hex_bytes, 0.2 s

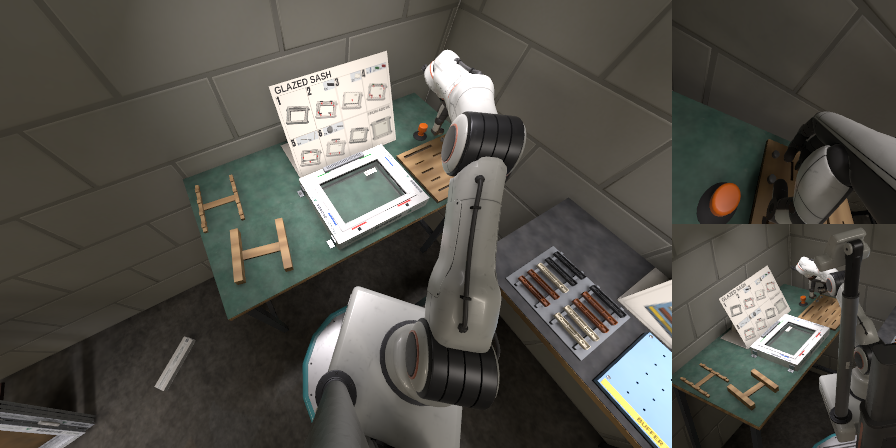R 425 647 755, 0 100 1, 97 0 25, 18, tips 24 39 155, 24 94 156, 9 61 105, -14 57 94, -31 55 84. Base. Camera 698, 0 88 48, 100 0 0

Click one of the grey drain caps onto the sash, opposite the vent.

8037F18B7800800800E497FF819809800800800800800800800800800800800800800800800
